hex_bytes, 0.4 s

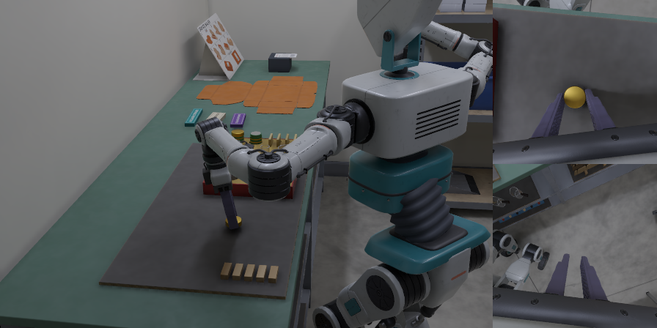R 511 619 1961, 0 100 0, 66 0 75, 24. L -63 764 1332, 17 98 2, 8 0 -100, 43. Base. Camera 802, -1 41 91, 100 3 0

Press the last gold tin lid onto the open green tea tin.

800800800800800800D0F9134B35FA8017FD7D6BE0800800800
